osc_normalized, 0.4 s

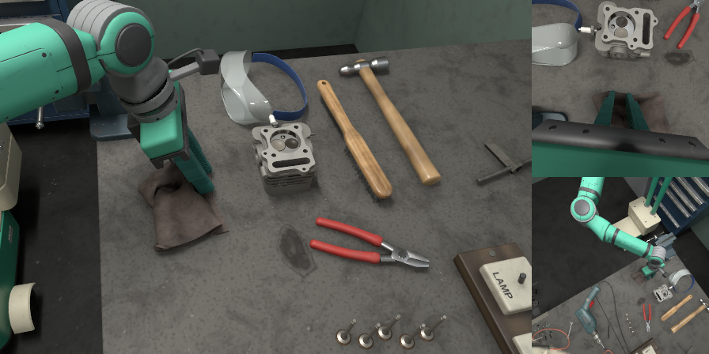R 186 711 18, 4 34 -94, 100 -7 1, 26. Camera 619 657 588, -58 21 -79, 24 97 9

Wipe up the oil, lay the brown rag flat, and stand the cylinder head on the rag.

[0.000, -0.239, 0.000, -0.027, 0.000, 0.000, 0.59]
